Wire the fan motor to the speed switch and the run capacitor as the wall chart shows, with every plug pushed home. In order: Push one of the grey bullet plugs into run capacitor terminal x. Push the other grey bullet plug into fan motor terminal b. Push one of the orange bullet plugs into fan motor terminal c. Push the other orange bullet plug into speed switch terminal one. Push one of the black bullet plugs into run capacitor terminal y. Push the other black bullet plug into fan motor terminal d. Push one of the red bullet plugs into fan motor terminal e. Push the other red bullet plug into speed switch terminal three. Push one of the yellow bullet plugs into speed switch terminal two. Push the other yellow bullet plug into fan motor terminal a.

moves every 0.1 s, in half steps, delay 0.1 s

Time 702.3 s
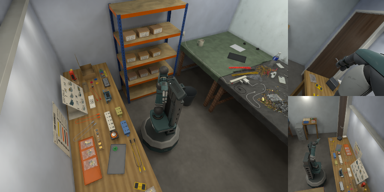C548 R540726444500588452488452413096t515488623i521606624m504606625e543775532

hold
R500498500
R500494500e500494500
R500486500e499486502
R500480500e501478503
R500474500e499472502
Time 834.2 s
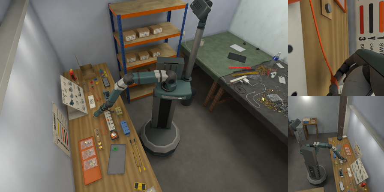C548 R376820474456579543430500428003t517531606i519555608m507544566e469705480

R508464494494504500500t501505497i502493496m500500499
R515450487486510499500t500506497m500501498
R523448481480514499500t500506497i501491496
R529446475474518501500m500501498
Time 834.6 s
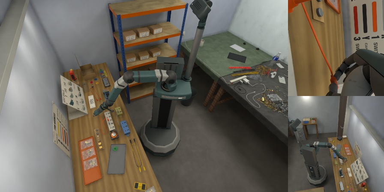C548 R379812472458582539427495432002t518533607i520555608m507544565e470694479

R535446471470520501500m500500498
R537448471468520499500t500506495i502490494
R537448473468520499500t500508494i502489493
R537448475468520499500t501510493i503487492
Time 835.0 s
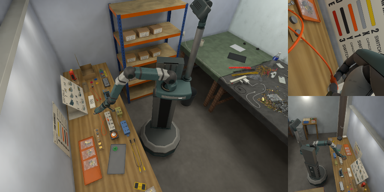C548 R386801465463589526418481446002t518533607i519555609m507545563e473681477

R537448473468518499500t501511493i502486491
R537450473468518499500t501512493i500485490
R539452475468518497500t501514491i503483488
R543460476468518497500
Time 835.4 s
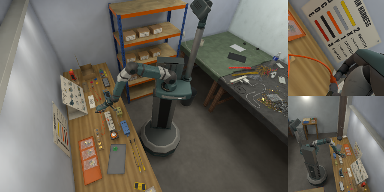C548 R394790459465593509411471464002t518533608i519555609m507545563e479670476

R547470474468518497500t501513491i503485489
R555482470466516497500t500508494i502488493m500501499
R559490468466516497500t500506495i501490494
R563498468466516497500
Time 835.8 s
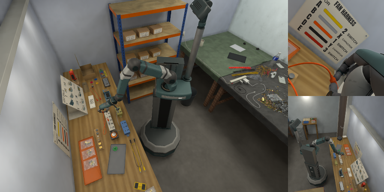C548 R405785453468594490407466483002t518533607i519555609m507545562e483664473

R563500468466514497500t500505495i502491494
R565502470466514495500t500506495i502490494
R567502472466514495500i502491494
R567504476466514495500t500505496
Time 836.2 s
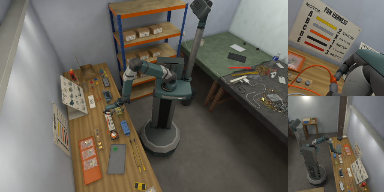C548 R419784446468590470406467502003t518533607i518555609m507546562e484662470

R565508478466514495500
R565514478464512493500
R565520480464512493500
R565526482466512493500
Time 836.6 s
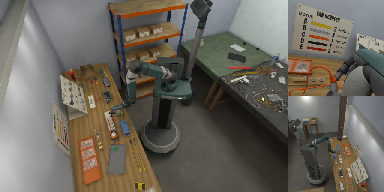C548 R433786441468581451405474519003t518533607i519555609m507546562e484665466

R565530484466512491500
R564532488466512491500
R562536488466510493500
R554540492470510493500
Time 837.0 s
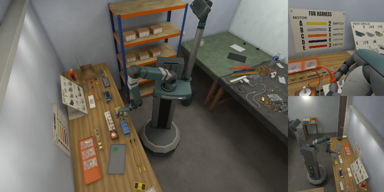C548 R447792438468569435406487533003t518533607i519555609m507546562e480676460

R546544494474508493500
R530550495482504495500
R516554497492502498500
R506550498
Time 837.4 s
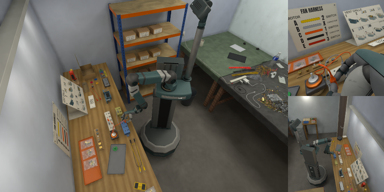C548 R455801436467559426408496538003t518533607i519555609m507546562e477691456

R502542500
R502524500500500500500
hold
hold
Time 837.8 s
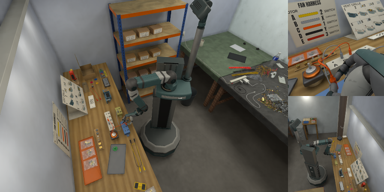C548 R455809436467559426408497538003t518533607i519555609m507546562e476697455

hold
hold
R496504490498498500500
R493506478498496502500
R493508468498494502500
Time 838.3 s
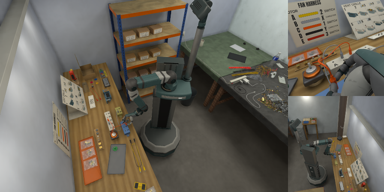C548 R455809435468558425407497538003t518533607i519555609m507546562e476698454

R493510466498494502500
R493512466498494502500
R493512470498494502500
R497512478
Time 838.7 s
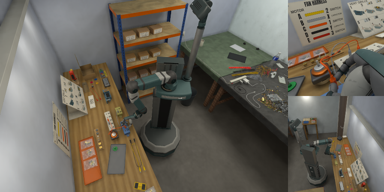C548 R453811428470556423406496533003t518533607i519555609m507546562e478700450

R500514490500498502500
R500514498
R500512500500500500500
R500512500t499505496
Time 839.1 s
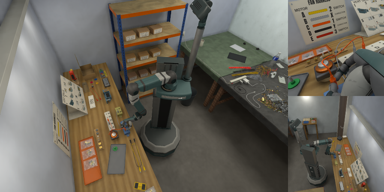C548 R453814425471556422405495532003t518533607i519555609m507546562e478703449

R500510500
R500508500
R500508500t499507495i502489494
R500508500t499509494i503488493
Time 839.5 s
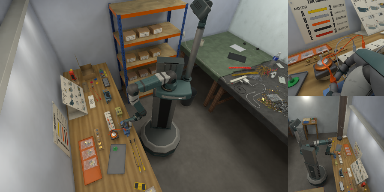C548 R453816425471556422405495532003t519533607i519555609m507546562e478705449

Rt499510493i503486492
Rt499512492i503485491
Rt499513491i504484490
Rt499514491i504483489
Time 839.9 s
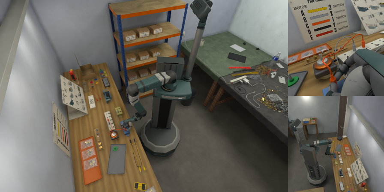C548 R453816425471556422405495532003t519533607i519555609m507546562e478705449

hold
R500504500t499514490
R500508500
R500512500
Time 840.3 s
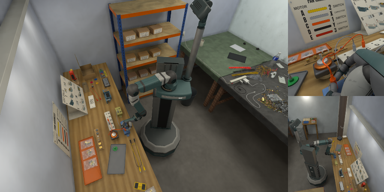C548 R453816425471556422405495532003t519533607i519555609m507546562e478705449

R502518500
R502518498
R500512498
hold
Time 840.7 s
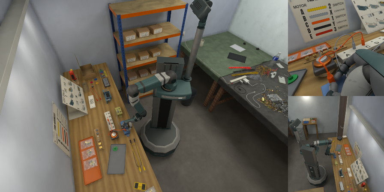C548 R454818426471556422405495532001t518534606i518556609m507546562e478707449

hold
R498502498t500508496i503488493
R498498498t500502499i501497499
Rt500498500i500501500
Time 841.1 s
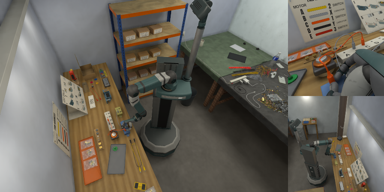C548 R454818426471556422405495532001t518534606i518556610m507546562e478707449

Rt500496500i500504500
Rt500493500i499509499m500500501
Ri499510499m500499505
Rt500499501i499506499m500499506
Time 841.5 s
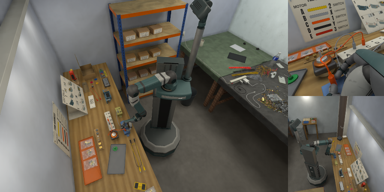C548 R453818425471556422405495532011t517528606i518564609m507545564e478707449

Ri500501499m500500506
Rm499500506
Rm499499505
Rm500499504
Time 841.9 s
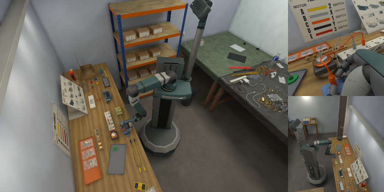C548 R453818425471556422405495532010t518529607i518565608m506544572e478707449

hold
R500500502
Rm500500501
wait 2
R502494502500500498500t500497500i500503500
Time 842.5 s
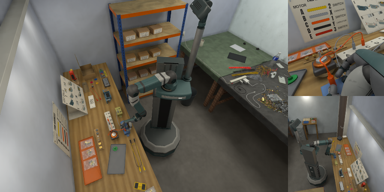C548 R453818426471556422405495532010t518529607i518565608m506544574e478707449

R504488504502500494500
R506486506502502492500
R506488506502502492500
R504492504
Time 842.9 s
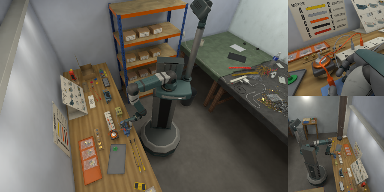C548 R454816427473558423406499533014t518527607i518568608m506544574e478702450

hold
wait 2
R498500492500498500500
R497502486
R495504484500498500500
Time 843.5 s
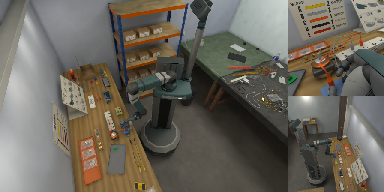C548 R454816426474559423405500532014t518527607i518568608m506544574e478701449

R495504486500498500500
R496502492
hold
hold
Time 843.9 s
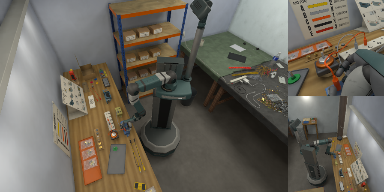C548 R453816424475559423405500531014t518527607i518568608m506544574e479702448

Rt500505500i500495500
hold
Ri500495500
Ri501495500
Rt500501500i501495500
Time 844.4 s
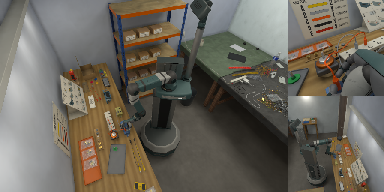C548 R453816424475559423405500531007t518531607i518563608m506544574e479702448

Rt500502500i501495500
Rt500503500i500495500
Rt500503500i500499500
Rt500499499i500499499
